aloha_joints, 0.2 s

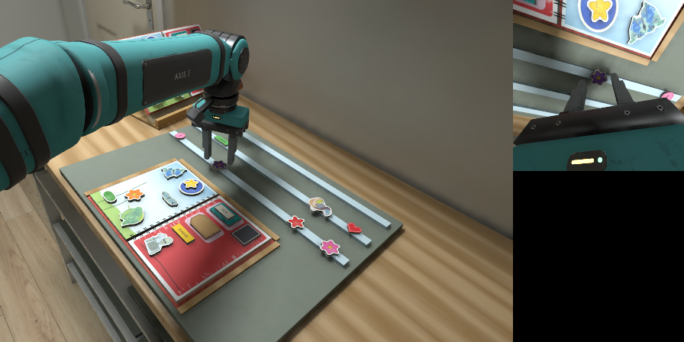R joints -20 19 80 0 81 -5, 801 270 55, 0 0 -100, -43 90 0, 44. Camera 345 -199 492, 64 50 -59, 66 -74 9
[-0.350, 0.332, 1.402, 0.000, 1.408, -0.091, 0.40]

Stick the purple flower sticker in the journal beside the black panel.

[-0.350, 0.334, 1.417, 0.000, 1.391, -0.090, 0.40]
